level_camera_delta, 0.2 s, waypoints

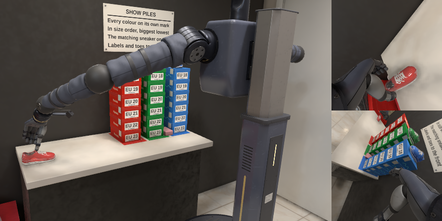R 302 185 1617, -3 93 37, -98 5 -20, 96, tips 15 -25 116, 21 118 116, 4 120 117, -12 120 113, -28 115 94. L -544 428 1076, -22 96 -15, 55 0 -83, 68, tips 15 -5 124, 21 -88 126, 4 -88 125, -13 -89 122, -28 -90 109. Base. Camera 508, 1 23 97, 100 -4 0

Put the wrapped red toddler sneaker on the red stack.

R500500500500500500499t499500500i500500500m500500501r500499501l500501499 L499502499500500501501t500500500i500500500m500500500r500500500l500499500
